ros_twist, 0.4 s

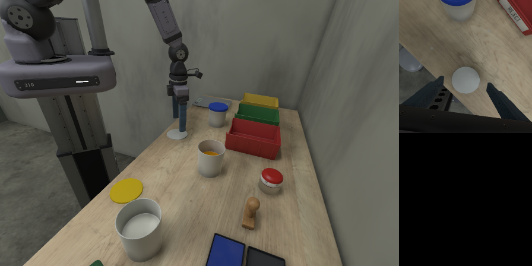R 101 393 902, 0 0 -100, 99 -11 0, 112. Camera 750 161 1268, -76 39 -52, 43 90 5

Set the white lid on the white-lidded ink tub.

twist: {linear: {x: 0.002, y: -0.017, z: -0.025}, angular: {x: 0.00, y: 0.00, z: -0.01}}
gripper: {position: 0.112}
